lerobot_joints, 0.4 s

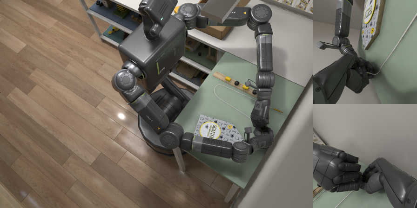R joints 60 6 -42 51 89 -57 1, 600 77 24, -40 71 -59, 87 49 0, 12, tips 15 27 124, 15 62 126, 7 45 63, -10 42 56, -22 42 51. L joints 90 40 -99 93 85 -27 -53, 595 83 46, 62 -4 -79, 6 100 0, 0, tips 18 -40 106, 20 -52 107, 6 -45 64, -10 -42 57, -22 -42 52. Torso joints 231. Base. Camera 674 -471 1283, -40 23 -89, 73 66 -16
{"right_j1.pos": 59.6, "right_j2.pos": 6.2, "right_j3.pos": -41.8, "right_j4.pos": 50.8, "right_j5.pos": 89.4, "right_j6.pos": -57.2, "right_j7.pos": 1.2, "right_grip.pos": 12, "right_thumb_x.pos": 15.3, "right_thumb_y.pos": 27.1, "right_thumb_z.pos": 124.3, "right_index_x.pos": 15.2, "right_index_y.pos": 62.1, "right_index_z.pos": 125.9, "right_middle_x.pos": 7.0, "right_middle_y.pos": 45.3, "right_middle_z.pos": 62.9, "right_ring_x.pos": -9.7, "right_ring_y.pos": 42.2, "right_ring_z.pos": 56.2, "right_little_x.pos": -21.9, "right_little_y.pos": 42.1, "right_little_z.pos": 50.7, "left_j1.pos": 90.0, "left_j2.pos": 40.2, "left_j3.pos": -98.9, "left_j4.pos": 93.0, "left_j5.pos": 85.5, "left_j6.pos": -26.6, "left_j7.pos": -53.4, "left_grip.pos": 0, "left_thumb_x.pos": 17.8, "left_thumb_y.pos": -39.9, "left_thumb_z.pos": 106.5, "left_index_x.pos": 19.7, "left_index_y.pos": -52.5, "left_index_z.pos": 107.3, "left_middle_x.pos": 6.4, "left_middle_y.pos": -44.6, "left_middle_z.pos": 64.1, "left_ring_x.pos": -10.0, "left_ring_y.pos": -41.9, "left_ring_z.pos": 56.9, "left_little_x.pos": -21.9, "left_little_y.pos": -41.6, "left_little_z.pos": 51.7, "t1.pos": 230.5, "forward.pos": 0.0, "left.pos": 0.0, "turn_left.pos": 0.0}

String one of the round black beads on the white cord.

{"right_j1.pos": 59.6, "right_j2.pos": 6.2, "right_j3.pos": -41.8, "right_j4.pos": 50.8, "right_j5.pos": 89.4, "right_j6.pos": -57.2, "right_j7.pos": 1.2, "right_grip.pos": 0, "right_thumb_x.pos": 16.1, "right_thumb_y.pos": 35.8, "right_thumb_z.pos": 122.3, "right_index_x.pos": 16.3, "right_index_y.pos": 53.9, "right_index_z.pos": 123.1, "right_middle_x.pos": 6.9, "right_middle_y.pos": 45.4, "right_middle_z.pos": 62.9, "right_ring_x.pos": -9.8, "right_ring_y.pos": 42.4, "right_ring_z.pos": 56.1, "right_little_x.pos": -21.3, "right_little_y.pos": 41.3, "right_little_z.pos": 51.2, "left_j1.pos": 90.0, "left_j2.pos": 40.2, "left_j3.pos": -98.9, "left_j4.pos": 93.0, "left_j5.pos": 85.5, "left_j6.pos": -26.6, "left_j7.pos": -53.4, "left_grip.pos": 6, "left_thumb_x.pos": 17.4, "left_thumb_y.pos": -32.4, "left_thumb_z.pos": 106.9, "left_index_x.pos": 18.1, "left_index_y.pos": -61.5, "left_index_z.pos": 107.8, "left_middle_x.pos": 6.4, "left_middle_y.pos": -43.3, "left_middle_z.pos": 73.5, "left_ring_x.pos": -9.9, "left_ring_y.pos": -40.6, "left_ring_z.pos": 63.7, "left_little_x.pos": -21.0, "left_little_y.pos": -38.9, "left_little_z.pos": 58.9, "t1.pos": 230.5, "forward.pos": 0.0, "left.pos": -0.1, "turn_left.pos": 0.0}
